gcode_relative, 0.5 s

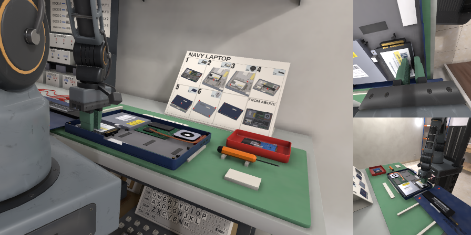R 346 229 40, 0 0 -100, -98 -19 0, 14. Base. Camera -6 -317 257, 78 57 -27, 62 -78 12

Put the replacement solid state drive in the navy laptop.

G91 G1 X9.0 Y-16.5 Z36.9 A-0.1 B-0.1 C0.0 S34.0
